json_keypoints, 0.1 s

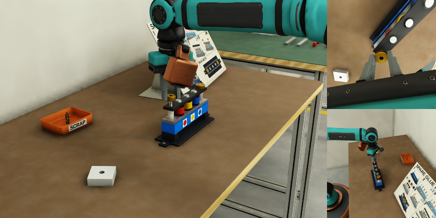R 545 -205 140, 0 0 -100, -77 -64 0, 27. Camera 205 878 573, 29 -87 -39, -95 -31 -1
{"arm": {"points": [544.9, -205.2, 260.2, 562.5, -189.9, 140.2, 526.7, -219.8, 140.2]}}

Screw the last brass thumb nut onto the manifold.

{"arm": {"points": [545.5, -205.7, 254.6, 559.2, -193.5, 134.6, 531.0, -217.0, 134.6]}}
